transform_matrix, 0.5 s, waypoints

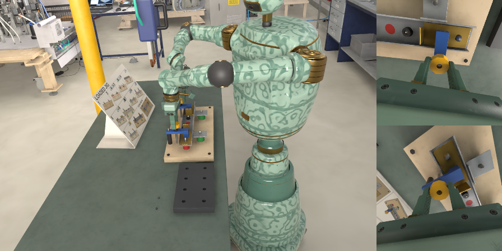R 319 -322 986, 0 0 -100, -69 72 0, 35. L 440 -114 985, 0 0 -100, 59 81 0, 35. Base. Camera 879 1043 1693, -34 -79 -50, -89 44 -8
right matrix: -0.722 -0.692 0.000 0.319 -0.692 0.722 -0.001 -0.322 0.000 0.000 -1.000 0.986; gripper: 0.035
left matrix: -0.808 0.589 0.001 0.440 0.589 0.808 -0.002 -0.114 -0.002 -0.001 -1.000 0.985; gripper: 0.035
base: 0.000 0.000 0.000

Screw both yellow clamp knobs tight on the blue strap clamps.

right matrix: -0.721 -0.692 0.008 0.319 -0.693 0.721 0.000 -0.323 -0.006 -0.006 -1.000 0.985; gripper: 0.050
left matrix: -0.808 0.589 0.001 0.439 0.589 0.808 -0.002 -0.114 -0.002 -0.001 -1.000 0.984; gripper: 0.047
